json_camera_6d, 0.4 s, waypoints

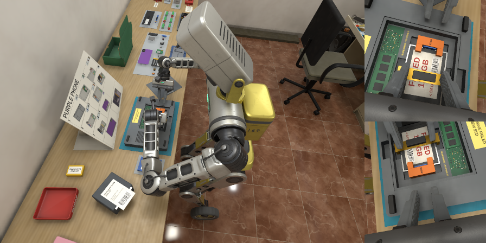R -115 -118 1187, -12 92 37, -99 -13 1, 21. L -129 -22 1127, 2 0 100, 99 13 -2, 53. Base. Camera 951, 6 -57 -82
{"right": {"position": [-0.115, -0.118, 1.187], "rotation": [-0.059, 0.368, -0.928, -0.992, -0.129, 0.011], "gripper": 0.021}, "left": {"position": [-0.129, -0.022, 1.127], "rotation": [0.133, -0.991, -0.008, 0.991, 0.133, -0.019], "gripper": 0.053}, "base": [0.000, 0.000, 0.000]}

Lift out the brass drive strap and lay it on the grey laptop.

{"right": {"position": [-0.115, -0.117, 1.188], "rotation": [-0.059, 0.369, -0.927, -0.992, -0.129, 0.012], "gripper": 0.021}, "left": {"position": [-0.128, -0.026, 1.121], "rotation": [0.134, -0.991, -0.007, 0.991, 0.134, -0.019], "gripper": 0.028}, "base": [0.000, 0.000, 0.000]}
